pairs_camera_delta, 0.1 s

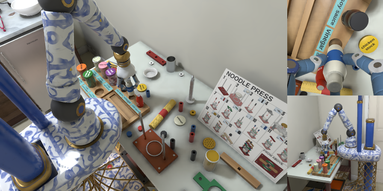R -72 -50 1029, 11 64 76, 82 -49 29, 29, tips 0 -23 146, 20 11 146, -19 11 145. Base. Camera 878, -10 -63 -77

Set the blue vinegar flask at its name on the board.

position x=+2 y=+10 z=+13 rotation rx=+0.5 ry=-0.1 rz=+0.0 grip=-15 thumb thumb_x=+0 thumb_y=+12 thumb_z=-5 index index_x=-16 index_y=-10 index_z=-9 middle middle_x=+13 middle_y=-8 middle_z=-6 | base forward=+0 left=+0 turn_left=+0.0
